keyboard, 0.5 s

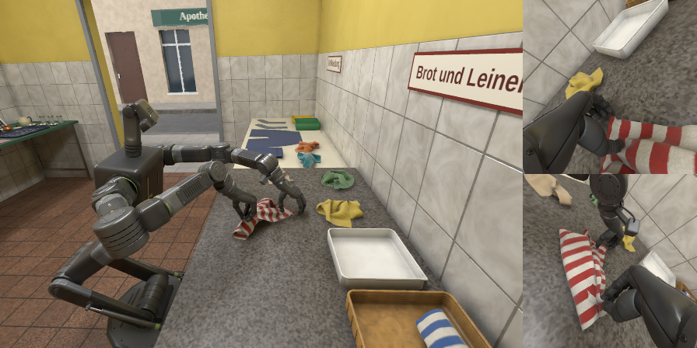R -73 521 793, -1 100 0, 94 1 34, 0, tips 15 35 124, 22 47 125, 6 48 126, -12 48 122, -28 49 109. L 107 587 922, 1 100 0, -94 1 35, 54, tips 15 -12 125, 21 -82 125, 4 -81 126, -12 -82 121, -28 -84 109. Base. Camera 604, -1 41 91, 100 3 0

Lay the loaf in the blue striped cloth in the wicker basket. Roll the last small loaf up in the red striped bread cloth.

L> f6 s1
